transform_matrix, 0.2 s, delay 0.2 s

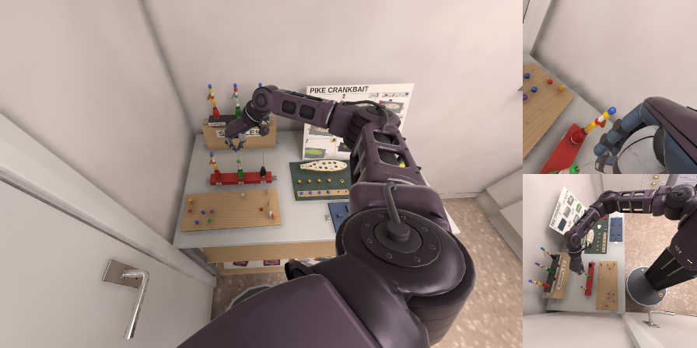R 533 -229 192, 0 0 -100, 57 82 0, 0, tips 11 34 104, 20 43 105, 5 47 106, -8 34 52, -18 34 46. Base. Head -34 54. Camera 112 -44 668, 49 -33 -81, -56 -83 0
matrix: -0.825 0.565 -0.002 0.533 0.565 0.825 0.003 -0.229 0.003 0.001 -1.000 0.192; gripper: 0.000; thumb: 0.011 0.034 0.104; index: 0.020 0.043 0.105; middle: 0.005 0.047 0.106; ring: -0.008 0.034 0.052; little: -0.018 0.034 0.046
base: 0.000 0.000 0.000
head: -0.592 0.942

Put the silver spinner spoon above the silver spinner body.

matrix: -0.824 0.566 -0.002 0.532 0.566 0.824 0.001 -0.229 0.002 0.000 -1.000 0.183; thumb: 0.011 0.038 0.103; index: 0.019 0.042 0.105; middle: 0.005 0.043 0.105
